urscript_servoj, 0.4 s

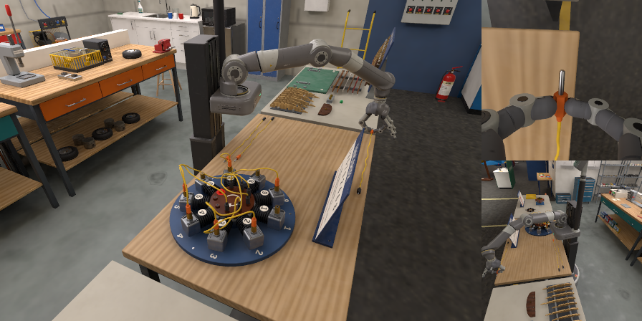R joints -15 74 11 45 -33 70 17, 777 239 897, 4 -1 -100, 98 -20 4, 8, tips 0 -18 157, 30 110 168, 0 13 159, -30 111 168. Torso joints 869. Base. Camera 422 -1298 1644, -21 80 -56, 97 25 0
servoj([-0.2567, 1.2872, 0.1867, 0.7926, -0.5694, 1.2223, 0.2890])
rq_move(242)
set_thumb([0.000, -0.018, 0.157])
set_index([0.030, 0.110, 0.168])
set_middle([0.000, 0.013, 0.159])
set_ring([-0.030, 0.111, 0.168])
set_torso([0.869])
set_base([0.000, 0.000, 0.0000])

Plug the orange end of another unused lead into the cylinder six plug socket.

servoj([-0.2417, 1.1168, 0.2144, 0.8906, -0.6063, 1.3405, 0.2819])
rq_move(255)
set_thumb([0.000, -0.012, 0.154])
set_index([0.030, 0.101, 0.173])
set_middle([0.000, 0.005, 0.156])
set_ring([-0.030, 0.101, 0.174])
set_torso([0.868])
set_base([0.000, 0.000, 0.0001])
